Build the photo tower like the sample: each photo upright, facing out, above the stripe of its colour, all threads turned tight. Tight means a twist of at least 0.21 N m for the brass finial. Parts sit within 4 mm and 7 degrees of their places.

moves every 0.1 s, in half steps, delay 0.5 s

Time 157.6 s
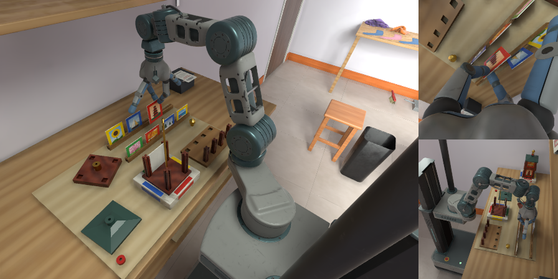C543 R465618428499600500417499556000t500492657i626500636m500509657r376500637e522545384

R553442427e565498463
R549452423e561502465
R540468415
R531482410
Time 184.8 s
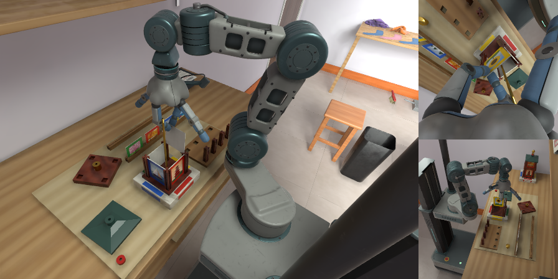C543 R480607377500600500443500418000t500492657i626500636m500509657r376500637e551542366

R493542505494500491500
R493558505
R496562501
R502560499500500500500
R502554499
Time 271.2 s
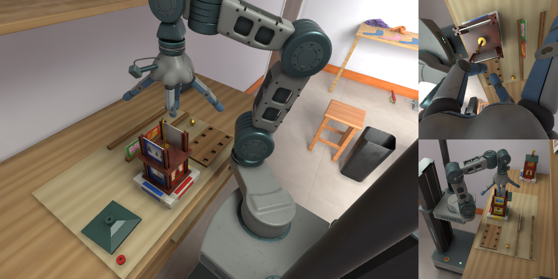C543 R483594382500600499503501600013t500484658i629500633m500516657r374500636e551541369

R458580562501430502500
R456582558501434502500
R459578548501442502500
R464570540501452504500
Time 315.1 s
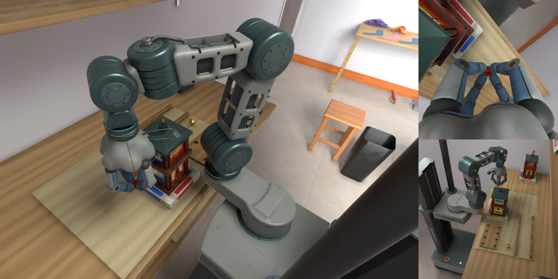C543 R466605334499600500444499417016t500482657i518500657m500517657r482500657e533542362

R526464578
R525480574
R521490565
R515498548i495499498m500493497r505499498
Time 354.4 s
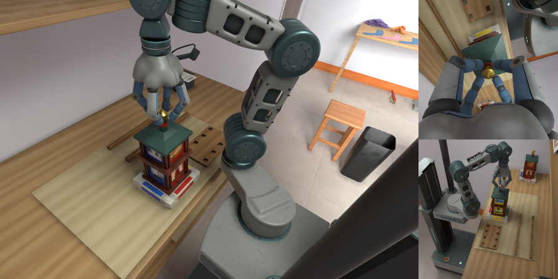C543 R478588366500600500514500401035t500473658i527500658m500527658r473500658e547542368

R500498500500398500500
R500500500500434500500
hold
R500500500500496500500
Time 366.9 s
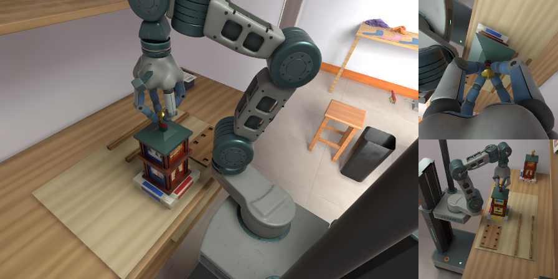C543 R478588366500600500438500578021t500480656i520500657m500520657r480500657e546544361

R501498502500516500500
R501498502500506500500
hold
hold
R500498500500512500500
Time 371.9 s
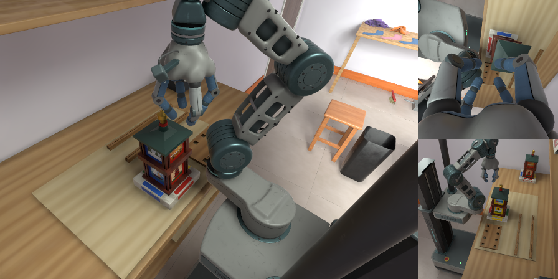C543 R496576353499600501464499593044t500468657i532500657m500532658r468500658e556550367

R500500500
hold
hold
hold
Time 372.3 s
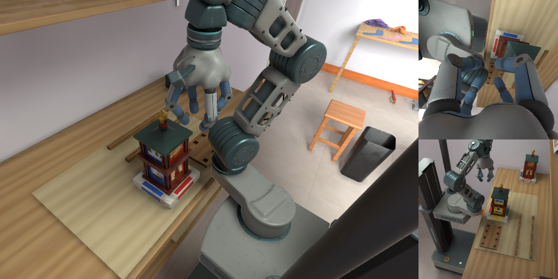C543 R501576350500600501464499593044t500468657i532500657m500532658r468500658e556550377

hold
hold
R500502500
hold
hold
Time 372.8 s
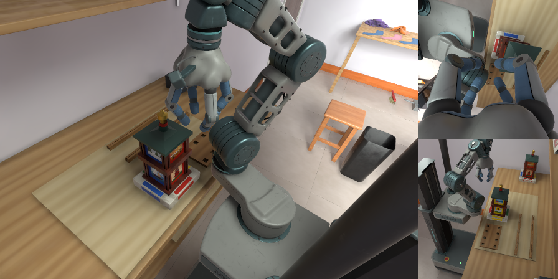C543 R501576350500600500464500593044t500468657i532500657m500532658r468500658e556550377

hold
hold
hold
hold
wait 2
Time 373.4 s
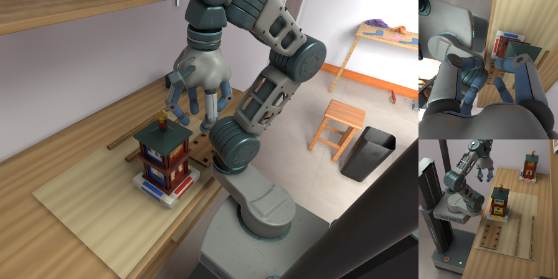C543 R501577350500600500464500593044t500468657i532500657m500532658r468500658e556550377

hold
hold
hold
hold
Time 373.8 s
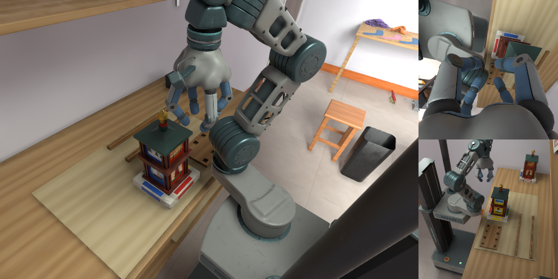C543 R501577350500600500464500593044t500468657i532500657m500532658r468500658e556550377

hold
hold
hold
hold
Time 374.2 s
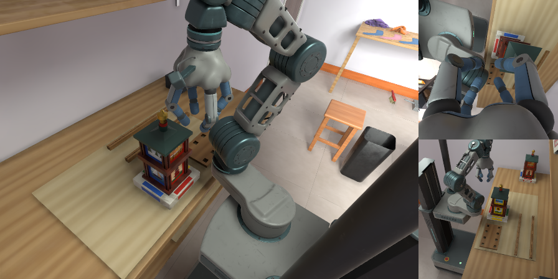C543 R501577350500600500464500593044t500468657i532500657m500532658r468500658e556550377

done
